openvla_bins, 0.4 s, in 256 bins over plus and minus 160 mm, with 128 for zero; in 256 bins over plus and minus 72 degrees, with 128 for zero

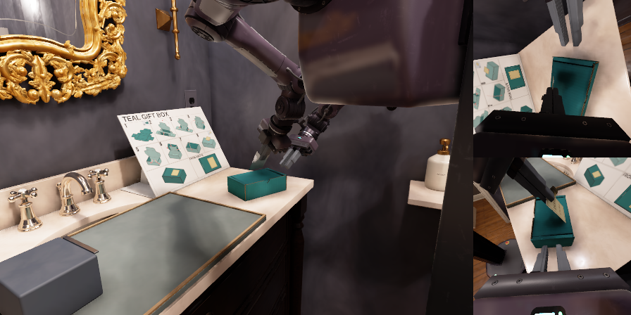R 175 24 999, -63 74 -24, -54 -20 82, 16. L 86 -6 931, -31 65 70, 44 75 -50, 0. Base. Camera 344, -3 -97 -24

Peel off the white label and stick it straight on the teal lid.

94 120 122 125 120 136 0 128 140 130 128 129 128 0 128 128 128
